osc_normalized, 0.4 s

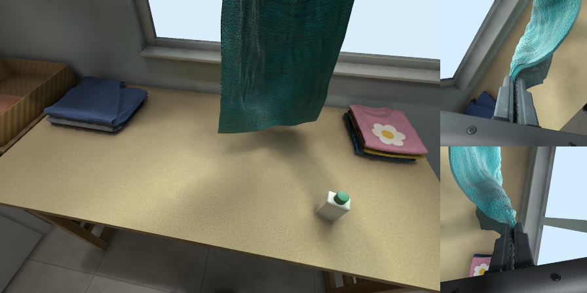R 553 -224 582, 33 34 -88, 89 20 41, 4. L 508 -23 581, 44 -16 -88, -89 -20 -41, 3. Base. Head 0 50. Camera 117 0 520, 64 0 -77, 0 -100 0

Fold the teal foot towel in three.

[0.009, 0.016, 0.003, 0.001, -0.013, -0.009, 0.96, 0.019, 0.025, -0.001, 0.001, -0.014, -0.008, 0.94, 0.000, 0.000, 0.000, 0.000, 0.000]
